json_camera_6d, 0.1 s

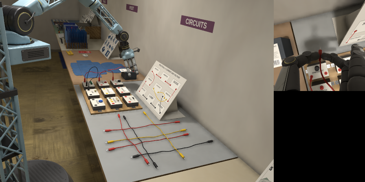R -35 -172 1813, 27 87 42, 9 41 -91, 4, tips 0 -12 158, 30 108 170, 0 15 159, -30 106 171. Base. Camera 712, 8 -92 -39
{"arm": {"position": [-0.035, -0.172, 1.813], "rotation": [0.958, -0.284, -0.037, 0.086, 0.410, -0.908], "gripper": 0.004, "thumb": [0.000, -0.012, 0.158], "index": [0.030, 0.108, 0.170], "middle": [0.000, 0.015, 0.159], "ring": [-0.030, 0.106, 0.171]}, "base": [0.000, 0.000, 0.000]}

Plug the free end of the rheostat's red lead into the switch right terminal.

{"arm": {"position": [-0.075, -0.164, 1.772], "rotation": [1.000, 0.015, 0.001, -0.006, 0.397, -0.918], "gripper": 0.000, "thumb": [0.000, 0.003, 0.147], "index": [0.030, 0.108, 0.170], "middle": [0.000, -0.008, 0.145], "ring": [-0.030, 0.109, 0.170]}, "base": [0.000, 0.000, 0.000]}
